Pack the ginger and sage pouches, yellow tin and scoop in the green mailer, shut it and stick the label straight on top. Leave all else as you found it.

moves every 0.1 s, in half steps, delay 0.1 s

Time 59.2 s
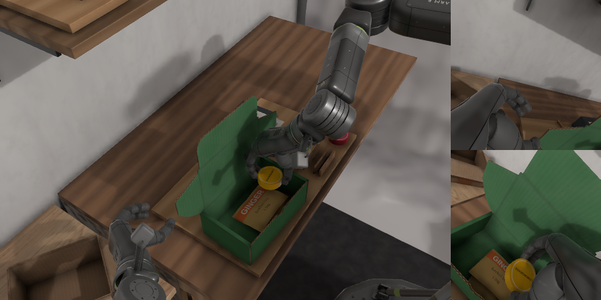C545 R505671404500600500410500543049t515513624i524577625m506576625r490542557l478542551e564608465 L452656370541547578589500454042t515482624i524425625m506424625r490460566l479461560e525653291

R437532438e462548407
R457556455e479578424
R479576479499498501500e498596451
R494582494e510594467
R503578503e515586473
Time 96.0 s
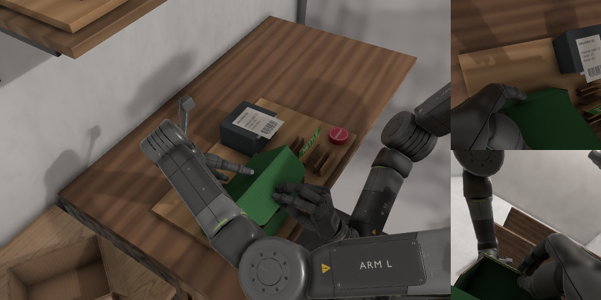C545 R510668388410480539516402488005t512538625i521556626m503559625r490543556l478542551e593675435 L488672407585553506550424459096t515511623i524396625m506395625r490460566l478461559e508633330

R499514507479502473500t502490499i501509499m501508499r500499502l500499501
R500514506476500471500t503484499i502516499m503514499r500498506l501498505 L507502499501500501500
R500510506474500469500t503485499i503514499m504515499r500498504l500498504 L507502499501500501500
R500508506473500468500t501493500i502507500m503511499r500498506l501498504 L507500499503500503500
R500504503473502468500m504506500r500499505l501498503 L510500498m500506501
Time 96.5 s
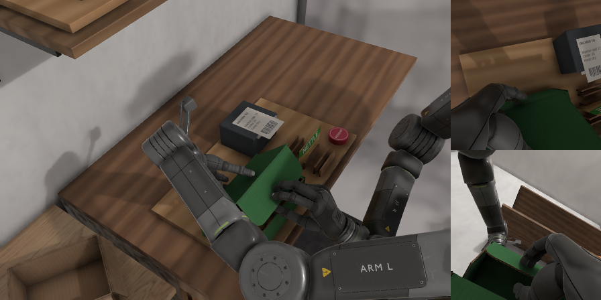C545 R510672389409507540494400504037t515522624i522572625m505576624r490541560l478540555e598678435 L489672406584554507552425458096t515511623i524396625m505398626r490460566l478461559e508634329

R499506504473502468500t500501501i501499501 L510500498503500503500t500499500
R499506504473500468500m502499502l500500502 L510502498503500506500m500505500
R497510506473500465500t500501500m500497501r500500501e503504489 L508502497506500508500m500505500
R497510506473500465500m500496502 L511502497506500508500m500504500
R497510506471500466500m499495501l500501501 L511502497507500507500
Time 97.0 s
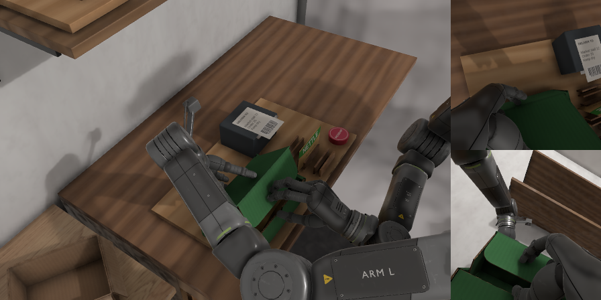C545 R511674388415539535469408525042t515521624i524573625m509582624r490540565l479538558e603680434 L489673406582557508555428456096t515511623i524396625m505398625r490460566l478461559e508635326

R497510506476500471500m499495501 L508502497506500506500m500504501
R497506509480500475500m499497501 L507502499504500504500
R499504507486500483500m499499501 L507502499501500504500
R499504507m499500501 Lm500504501
Rm498502501
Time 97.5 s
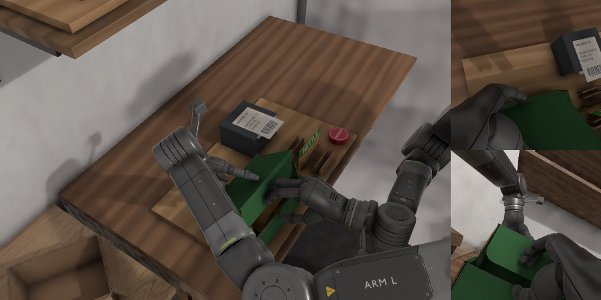C545 R511676388426562526450424541037t515521624i524572625m508573625r490540566l478539559e605681431 L490673405578561511558433453096t516510623i524396625m506397626r490460566l478461559e508637322

Lm500504500
Rm499503501 Lt499500499
Rm499504501 Lm500503500
Lt498498500
Rm499505502 Lt498495501
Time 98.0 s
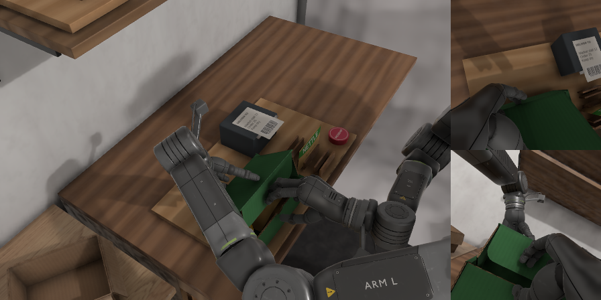C545 R511676388426563525449424541037t515521624i524572625m506573625r490540566l478539559e605681431 L490673405578561511558433454096t516511623i524396625m507396625r490460566l478461559e508637322

hold
Rm500505501
Lt497496501
Rm501505501
hold
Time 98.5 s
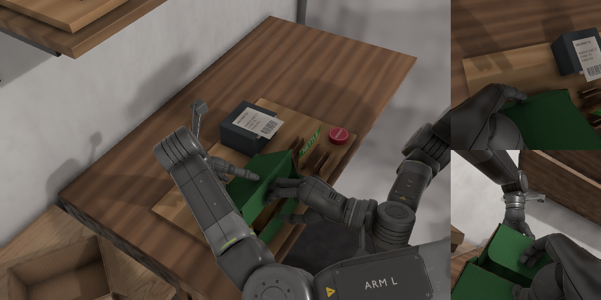C545 R511676388426563525449424541037t515521624i524572625m506574625r490540566l478539559e605681431 L490673405579561511558433454096t516509623i524396625m507396625r490460566l478461559e508637322

Lm499503501
Rm500506501 Lt497497500
hold
Lt496497500
hold
Rm501506501
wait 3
Lm500504500
hold
hold
Lt496496501
Rm500506500
hold
Lt496497500
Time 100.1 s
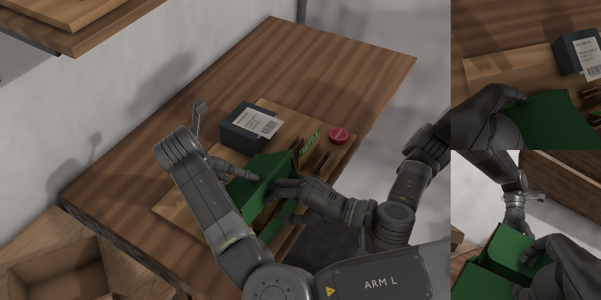C545 R511676388427563525449424541038t515521624i524572625m507576625r490540566l478539559e605681431 L490673405579561511558433454096t515509623i524396625m506396625r490460566l478461559e508637322

hold
hold
Rm499505501
Rm499505502
Lm500503501
hold
hold
hold
Rm500504501 Lt496497501
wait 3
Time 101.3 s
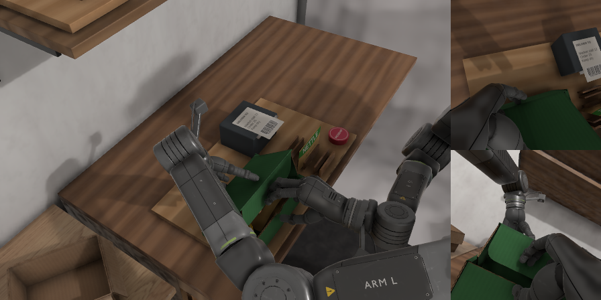C545 R511676388426563525449424541038t515521624i524572625m506576626r490540566l478539559e605681431 L490673405579561511558433454096t515508624i524396625m506396625r490460566l478461559e508637322

hold
hold
hold
hold
Rm501504500
Lm500503500
hold
Rm500504501 Lt497497500
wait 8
Rm499504501
hold
Lt497498500
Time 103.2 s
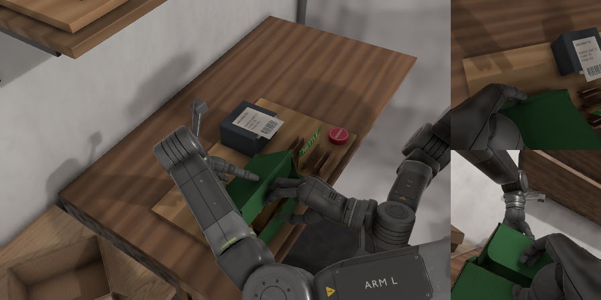C545 R511676388426563525449424541038t515521624i524572625m506576625r490540566l478539559e605681431 L490673405579561511558433454096t515508623i524396625m506396625r490460566l478461559e508637322

hold
hold
hold
hold
Lm500503501
Rm500503501
hold
hold
Rm501503501 Lm500504501
Lt496498500
hold
Lm500504500
Rm500504501
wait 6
Lt497498500
Lm500503501
hold
hold
Rm500505501 Lm500503500
hold
hold
hold
hold
R500508503t500498500i500502500m500507501 L510506498507502507500
R503516503t500492500i500508500m500514500 L513508496511502514500
R506520500t500490500i500509500m500518500 L513510493516500518500
R507518499i500507500m500518500 L515510493514500520500
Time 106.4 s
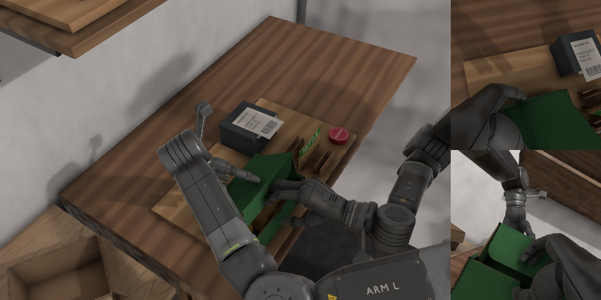C545 R511678388427563525449424541047t515517624i524577626m506579625r490540566l478539559e606681431 L490673405575564513561438450096t516508623i524396625m507396625r490460566l478461559e509638319

R508518497m499516499 L517514491516500521500m499503500
R511514494 L517514494517500522500
R523504491m500513499e496500490 L514514494m499501500
R534490491e500500492 L511512497507500510500
R534456502m501508500e499498499 L510514496509500514500
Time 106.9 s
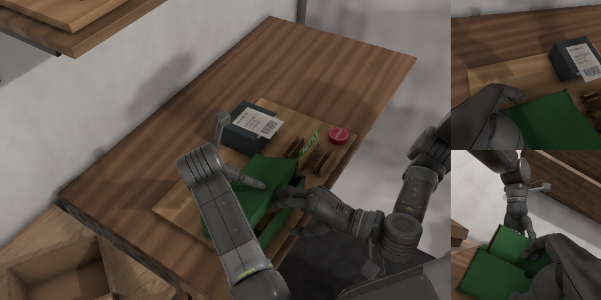C545 R515681385426563525450424541061t515511624i524582626m506591625r490540566l478539559e608682430 L492675404566572521569453445096t518507624i524396625m506397625r490460566l478461559e511641310

R527424515499500499500m501504501e489496503 L511516494516500521500m500500501
R516398527499498499500m500500501e476492507 L511518494520500525500
R509394534499498496500m500492500e466488506 L510516496521500527500
R505396544497498497500m500489500e463486509 L510514496520500525500m500499500
R505406555499498499500m500489500e466484517 L508514497519502524500
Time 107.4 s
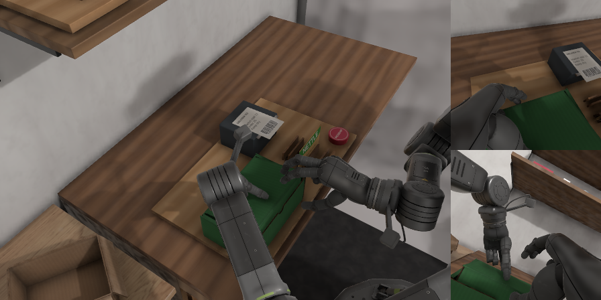C545 R520661390427564524447425541061t515511624i524582626m506591625r490540566l478539559e606682432 L493678403553579531575473440096t515507623i524396625m506397626r490460566l478461559e515645302

R505438572499498499500e483486540 L507512496516500521500
R505470589499496499500e503488562 L507510499514500520500
R505502595e525490578 L507510499513500515500
R507520593500498500500e539488580 L507510499510500513500
R507532590499498499500e546482579 L504506499507500510500
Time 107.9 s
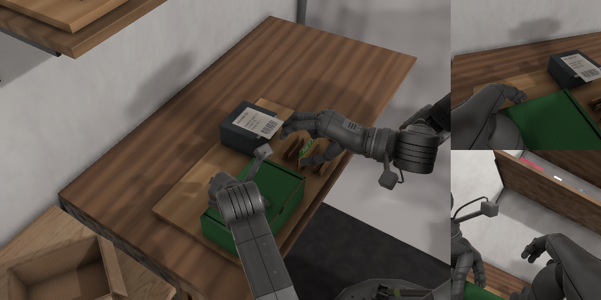C545 R520651409428566521445427541057t515511624i524582626m506583625r490540566l478539559e607679445 L494680403541581541578492437096t514507623i524396625m506396626r490460566l478461559e520649294

R507536590e549478576
R505536592e549474573 L504510501
R505534589499498499500e547470569
R505536589e547466563
R505536589499498499500e547462560
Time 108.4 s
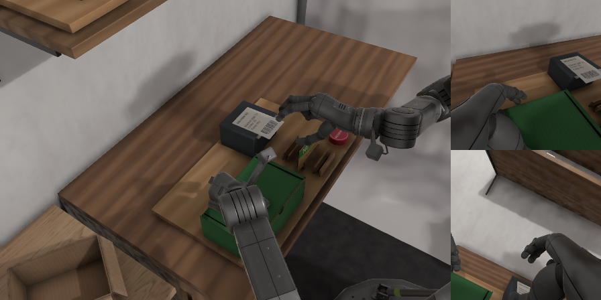C545 R521659431428567519443428540057t515511624i524582626m506583625r490540566l478539559e622673465 L493680402539582543578495437096t516507623i524396625m506396626r490460566l478461559e521649293

R505536589e544460555
R507534588499498499500
R506528576
R505522558
R503514531
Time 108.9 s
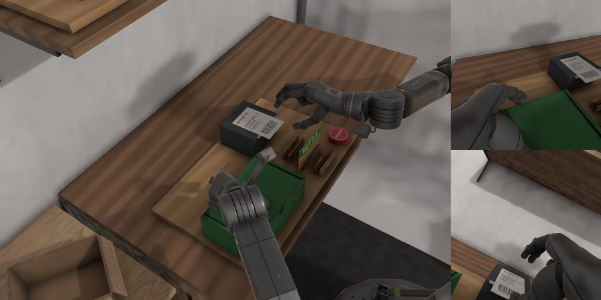C545 R522666451429568517442429540057t515511624i524582626m506583625r490540566l478539559e636662479 L493680402539582542578495437096t516507623i524396625m506396626r490460566l478461559e521649293

R503508514500500500500
R503502503
hold
L506508503501500504500
hold
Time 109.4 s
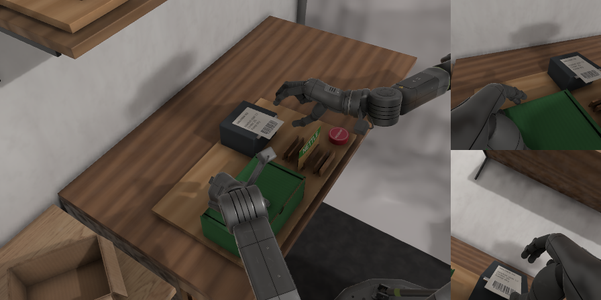C545 R522667454429568517442429540057t515511624i524582626m506583625r490540566l478539559e638661481 L493680402539582542578495437096t516508623i524396625m506396626r490460566l478461559e521649293

hold
L506510500
hold
R501504501
hold
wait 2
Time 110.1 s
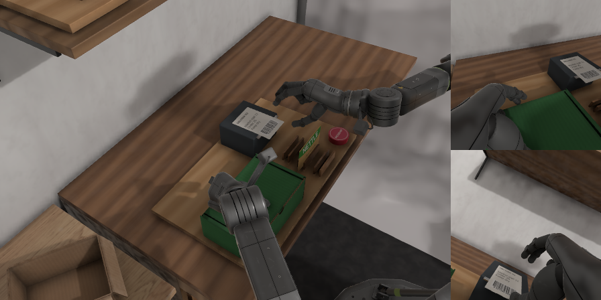C545 R521668454429568517442429540057t515511624i524582626m506583625r490540566l478539559e638661481 L493680402539582543578496437096t517507623i524396625m506396626r490460566l478461559e521649293

hold
hold
hold
hold
hold
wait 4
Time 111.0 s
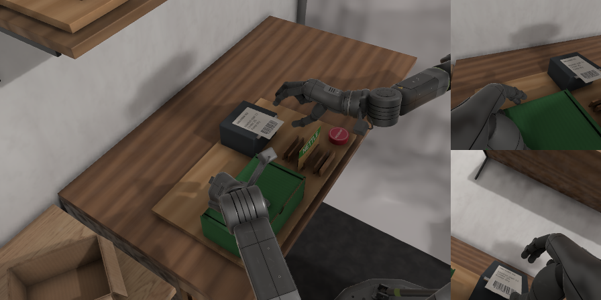C545 R521668454429568517442429540057t515511624i524582626m506583625r490540566l478539559e638661481 L493680402539582543578496437096t517507623i524396625m506396626r490460566l478461559e521649293

hold
hold
hold
hold
hold
hold
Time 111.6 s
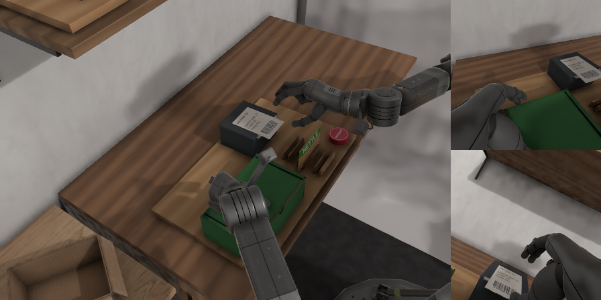C545 R521668454429568517442429540057t515511624i524582626m506583625r490540566l478539559e638661481 L493680402539582543578496437096t517507623i524396625m506396626r490460566l478461559e521649293

hold
hold
hold
hold
hold
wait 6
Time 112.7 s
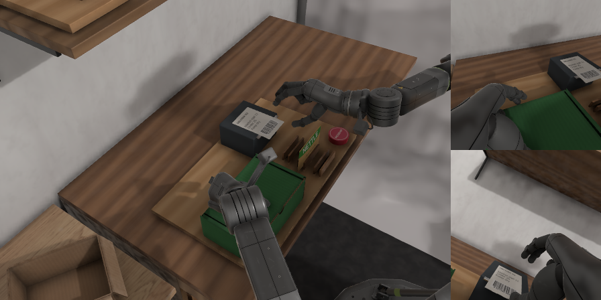C545 R521668454429568517442429540057t515511624i524582626m506583625r490540566l478539559e638661481 L493680402539582543578496437096t517507623i524396625m506396626r490460566l478461559e521649293

hold
hold
hold
hold
hold
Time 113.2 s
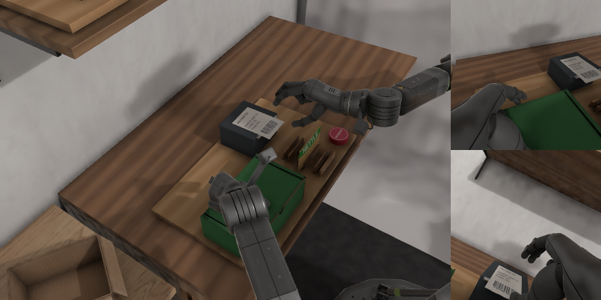C545 R521668454429568517442429540057t515511624i524582626m506583625r490540566l478539559e638661481 L493680402539582543578496437096t517507623i524396625m506396626r490460566l478461559e521649293

hold
hold
hold
hold
hold
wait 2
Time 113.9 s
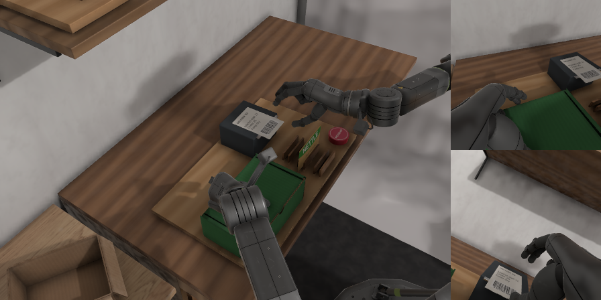C545 R521668454429568517442429540057t515511624i524582626m506583625r490540566l478539559e638661481 L493680402539582543578496437096t517507623i524396625m506396626r490460566l478461559e521649293

hold
hold
hold
hold
hold
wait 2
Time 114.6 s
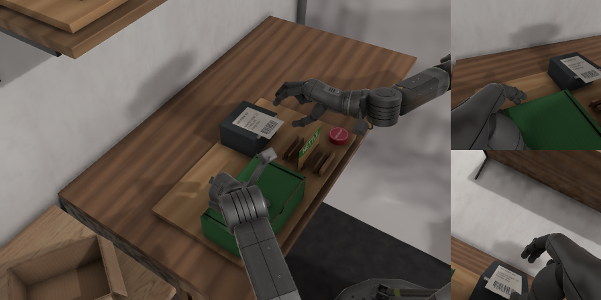C545 R521668454429568517442429540057t515511624i524582626m506583625r490540566l478539559e638661481 L493680402539582543578496437096t517507623i524396625m506396626r490460566l478461559e521649293

hold
hold
hold
hold
hold
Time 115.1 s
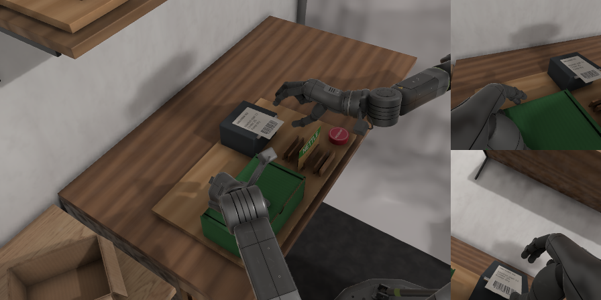C545 R521668454429568517442429540057t515511624i524582626m506583625r490540566l478539559e638661481 L493680402539582543578496437096t517507623i524396625m506396626r490460566l478461559e521649293

hold
hold
hold
hold
hold
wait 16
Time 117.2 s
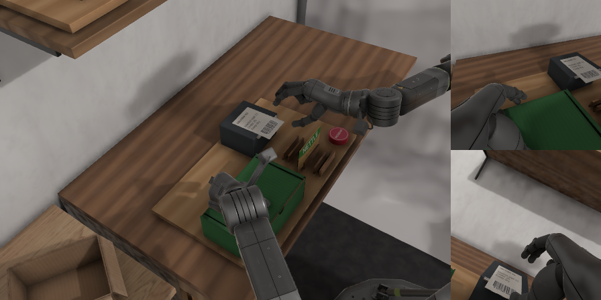C545 R521668454429568517442429540057t515511624i524582626m506583625r490540566l478539559e638661481 L493680402539582543578496437096t517507623i524396625m506396626r490460566l478461559e521649293

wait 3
R504516501
R504532501
R503542500
R503540500
R503526500e490508493
hold
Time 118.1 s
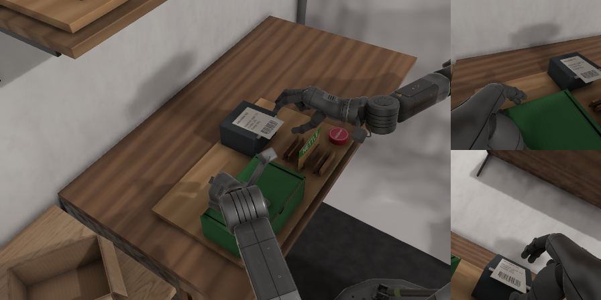C545 R522674454429568517442429540057t515511624i524582626m506583625r490540566l478539559e639663479 L493680402539582543578496437096t517507623i524396625m506396626r490460566l478461559e521649293

hold
hold
hold
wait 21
R501504501i500499500m500499500 L504506504501500501500
R489516506t500505500i500495500m500495500 L497494509497500497500
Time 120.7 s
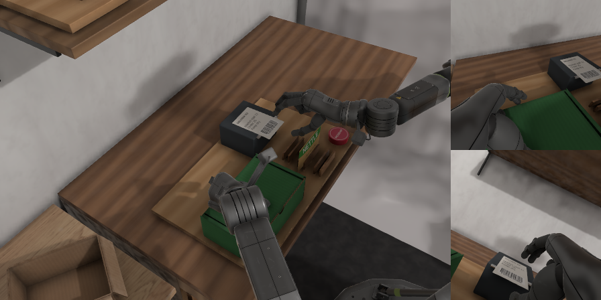C545 R522675454429568517442429540057t515511624i524582626m506582625r490540566l478539559e639663479 L493680402539582543578496437096t517507623i524396625m506396626r490460566l478461559e521649293

R475530509m500495500 L489476514491500492500
R465536510t500505500i500495500m500495500 L482446516484500485500t498499500
R469534509t500504500i500495500m500495500 L485428507477500483500t502503500
R482522507t500504500i500495500m500495500 L489436486476502499500t502504500
Rt500504500i500494500m500495500 L493462465476502519500
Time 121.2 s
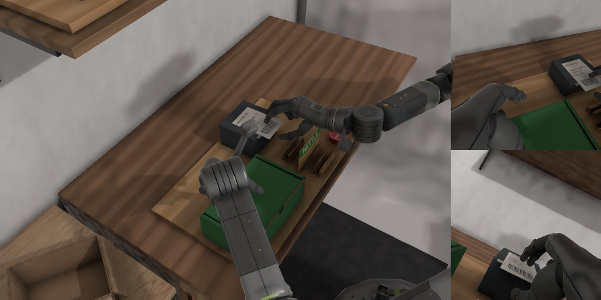C545 R515682456429568517442429540043t515517624i524575626m506575626r490540566l478539559e635665476 L490670404547582533577480439096t514508623i524396625m506396626r490460566l478461559e515644300

Rt500504500i500494500m500495500 L494482452478504531500
Rt500504500i500494500m500495500 L492486451479504536500
Rt500504500i500494500m500495500 L491488452479506536500
Rt500504500i500494500m500495500 L492490453479506536500
Rt500504500i500494500m500494500 L492490453479504536500
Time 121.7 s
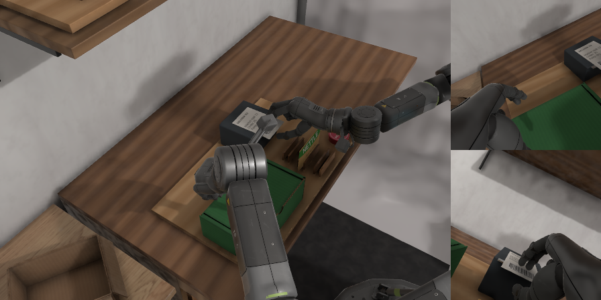C545 R514682456429568517442429540029t515523624i524565626m506567626r490540566l478539559e635666476 L486665391524596515579490439096t515510623i524396625m506396626r490460566l478461559e513636295

R503502500t500504500i500494500m500494500 L494490455481504534500
Rt500504500i500494500m500494500 L495494462483504528500
Rt499504500i500494499m500499499 L498496473486502520500
Rt499504500i500494499m500500499 L501498487493502510500
Rt500505500i500494500 L501500496
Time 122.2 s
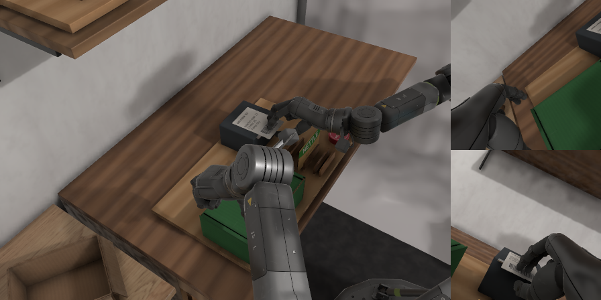C545 R514682456429568518442429540015t515529624i524556625m506562626r490540566l478539559e635666476 L484663381501600501578500438096t515510623i524396625m506396626r490460566l478461559e513632290

Rt500505500i500499500
Rt500505500i499501500
Rt500505500
Rt500505500
Rt500505500
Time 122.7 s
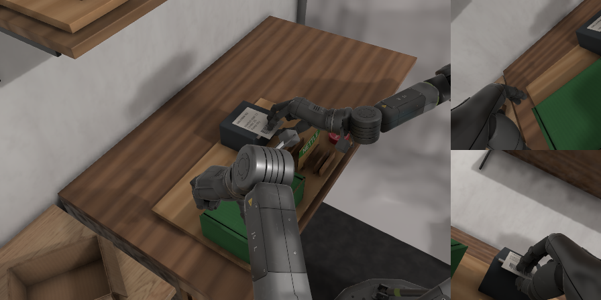C545 R514682456429568517442429540009t515535625i524556626m506562625r490540566l478539559e635666476 L483663381501600501578500437096t515510623i524396625m506396626r490460566l478461559e513632289

Rt500503500i500498500
Rt501506498i499495499m500497499 L503502503499500501500
Rt501508497i499494498m500496499r500501498l501501498
Rt501509497i499494498m500495499r500500497
R501500504l500500497
R497488506i499494498r500500497l500500498 L504500501
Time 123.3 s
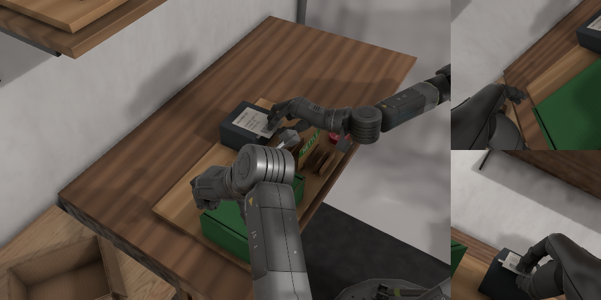C545 R514682456429568518442429540006t515538624i524555626m507561625r490540564l479540557e635666476 L483663381500600500578500437096t515510623i524396625m506396626r490460566l478461559e513632290

R494472509l500500498
R489456511t500508498i499494498m500498499r500501498l500501498e469486514
R487450513i498494498m500498499r500501498e466484517
R489446511t500507498i498493497r500501498l500501498e466482517
R490444510t499503499i499494498r499501497l500501498
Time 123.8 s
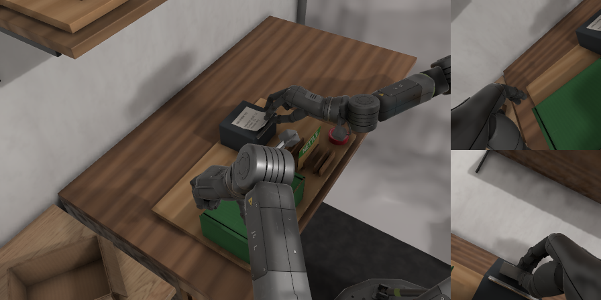C545 R512673457429568517442429540000t516542623i523553626m506557624r490541560l478541554e632663479 L483664381500600500578500437096t515510623i524396625m506396626r490460566l478461559e513632290

R487438513t499501499i499495498m500501500
R487436513t500502500m499500500
R487442513t501504499m500499500r500501499l500500499
R489450511t501506498i499496499m500497499r500501499
R494470509
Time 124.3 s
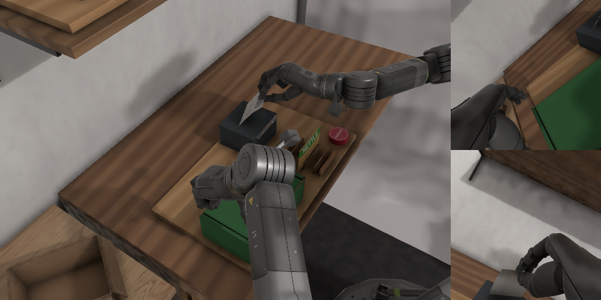C545 R508658460429568517442429540000t515542624i523552625m506558624r490542557l478541552e626658483 L483663381500600500578500437096t515510623i524396625m506396626r490460566l478461559e513632290

R501488504i499494498r500501499l500500499
Rt501506498e483498500
Ri499495498
hold
hold
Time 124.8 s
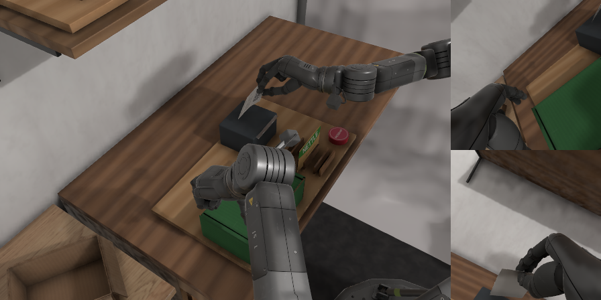C545 R507655461429568518442429540000t515541623i523551625m506557624r490543556l478541551e624656485 L484663381500600500578500437096t515510623i524396625m506396626r490460566l478461559e513632290

hold
hold
L503502500
L503504500
hold
Rm499497498
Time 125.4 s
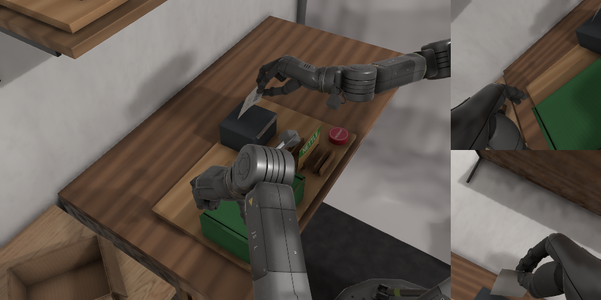C545 R507655461429568517442429540000t515541623i523551625m506557624r490543556l478541551e624656485 L483664381500600500578500437096t515510623i524396625m506396626r490460566l478461559e513632289

hold
hold
R501502490500492500500 Lt500491501i500508501m501504500
R500502477497484500500 Lt500485501i500514501m501510500
R497500463494474500500 Lt500486500i500513500m500511499
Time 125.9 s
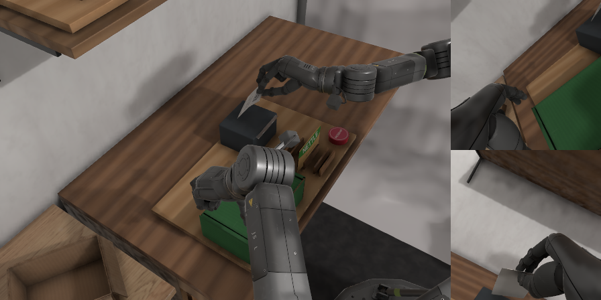C545 R507655460429568516441429539000t514541623i523551625m506556623r490543556l478541551e624656485 L483664381500600500578500437096t515508624i524398625m506397626r490460566l478461559e513632289

R497498452494466500500 Lt500489500i500511500m500511500
R497498446494462500500 Lt500488500i500511500m500512500
R497498443494460500500 Lt500485500i500512500m500512500
R495500445493460499500t501508498i499494498m500496499 Lt500487500i500511500m500512500
R495500445493460499500t501509497i498494497m500496498e472468517 Lt500490500i500511500m500512500
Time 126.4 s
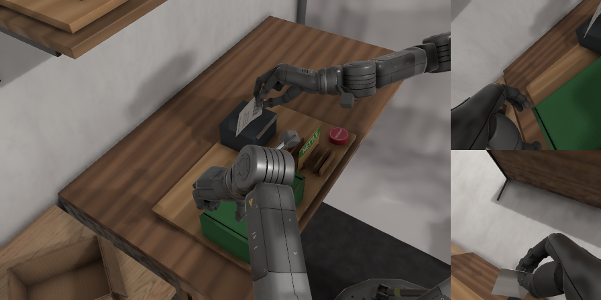C545 R505655447428569493432431524000t514541623i523551625m506556623r490543556l478541551e625652488 L483664381500600500578500437053t515486624i524419626m506416625r490460566l478461559e513632289

R495498445493460499500t501510496i498493497m500495498 Lt500498500i500505500m500511500
R494498443493458499500 Lt500498500i500505500m500505500
R494500443493458499500 Lt501500500i500502500
R494500443494460500500t502510497 Lt501494499i499505499m500502499r500500499l501500499
R494498443494460500500 Lt500499500i500501500m500501500l501500500
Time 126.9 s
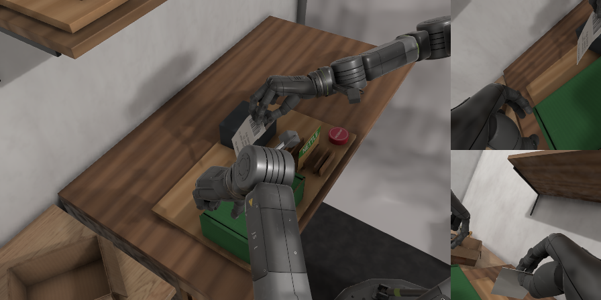C545 R503654432436568465426433503000t514542623i523551625m506555623r490543556l478541551e619644492 L483664381500600500578500437033t515477624i524430626m506429625r490460566l478461559e513632289

R492498442493460499500 Lt500495499i500503499m500504499
R491498444493460499500 Lt500501500i500498500m500501500
R492500442493460499500
R492500442494460500500
R492500442494460500500
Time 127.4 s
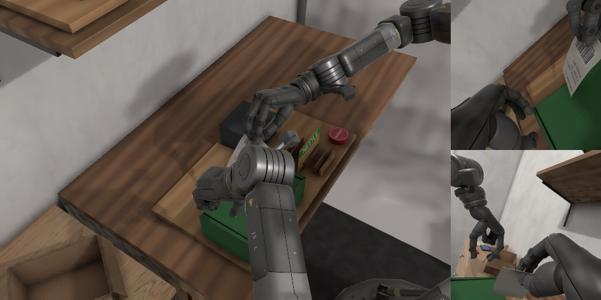C545 R501654416453566442429433481000t514542624i523551625m506555623r490543556l478541551e606631494 L483664381500600500578500437028t515475624i523431625m506431625r490460566l479461559e513632289

R492506445493462499500
R494516452494466497500
R500536472496478499500
R506550491
R513554510
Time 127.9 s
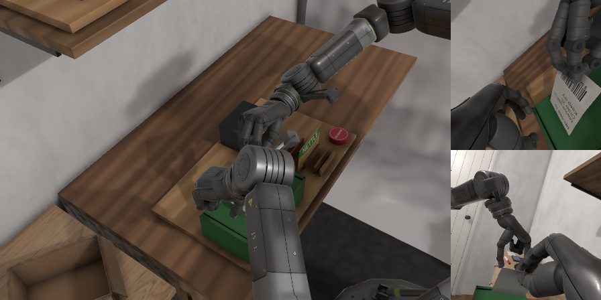C545 R499656403472563428436432465000t514542624i523551625m506555623r490543556l478541551e590622489 L483664381500600500578500437029t515475624i523431625m506431625r490460566l479461559e513632289

R516546518 L507500504
R519540521 L514508514500498500500
R517538520 L523516528
R517538520 L536528546500496500500e492518537
R514536520 L544534555500494500500
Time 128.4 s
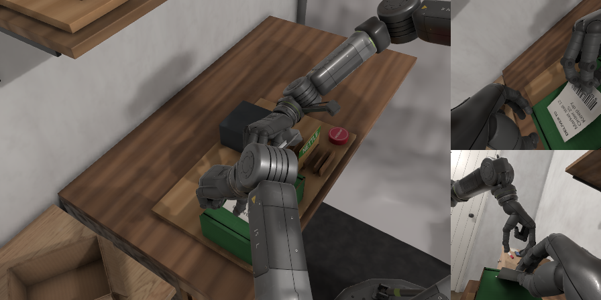C545 R502668407473563427436432465000t514542624i523551625m506555623r490543556l478541551e593629489 L485665383500600500578500438029t515475624i523431625m506431625r490460566l479461559e513634292

R514534517 L544538552
R513528515 L536540541500496500500
R511518508 L521542524
L510538513
R503502500 L506534506
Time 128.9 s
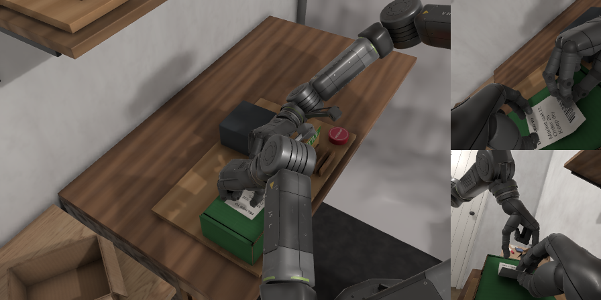C545 R505675410473563427436432465000t514542624i523551625m506555623r490543556l478541551e596632489 L493674394500600500581500441029t515475624i523431625m506431625r490460566l479461559e512640302

L504530501
L504520501
hold
Rt501509497i498492497m500495497 Lt500500501m500499501
Lt500497500m500501500
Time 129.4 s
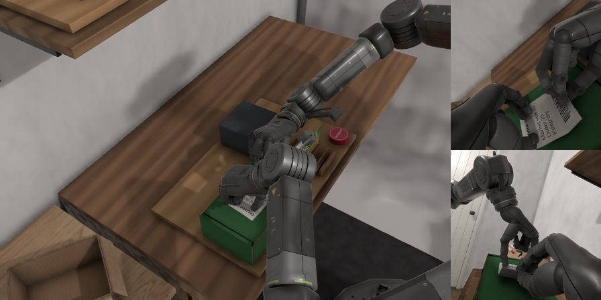C545 R505675410473563427436432464000t514542624i523551625m506556623r490543556l478541551e596632489 L494678395500600501581501441029t515476624i523431625m506432625r490460566l479461559e514642302

Lt500492499i500502500m500503500r500499498l500499498
L504514499t501489498i500505500m500505499r500500497l500500497
Lt501491498i500504499m500503499r500500497l501500497
Lt500495499i500503500m500499500r500500497l501500498
Lt500501500i500501500r500500497l500500498
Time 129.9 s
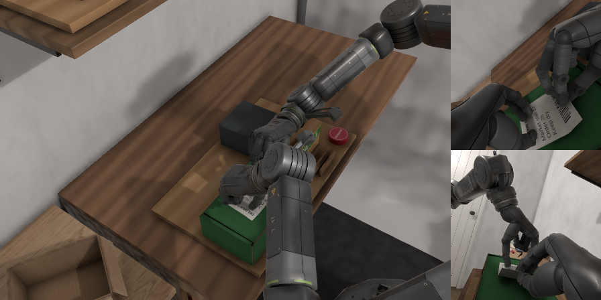C545 R505675410473563427436432465000t514542624i523551625m506555623r490543556l478541551e596632489 L493678395500600501581501441020t516469623i523433625m506436624r490460563l479461557e514642302

L504512499497500500500t500503501m500497501l500499498
Lt500504501i500499500r499499499
Ll500499501
Rt501505498i499496498m500497498 Lt500505501r500499501l500500502
Rt500501500i500499500m500499500 L504514499m500498500r500500502
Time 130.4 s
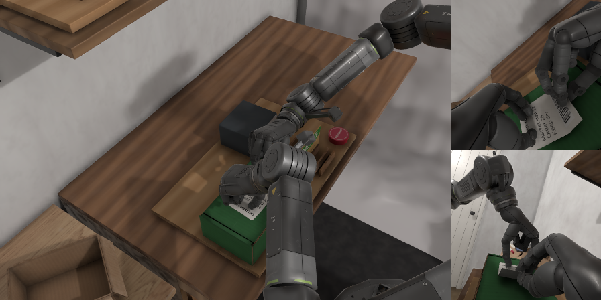C545 R505675410473563427436432465000t514541624i523551625m506555623r490543556l478541551e596632489 L493678395500600501581501441020t516469623i523434625m506433625r490459560l479460555e513642302

Rt500499500i500501500m500501500 Li500498501r500500502l500501502
Rt500498500i500502500m500502500 Lr500500502
Rt500498500i500503500m500503500 Lm500499501
Rt500497500i500503500m500503500 Lr500500501l501500501
Rt501490500i500511500m500509501r500499502l500500501
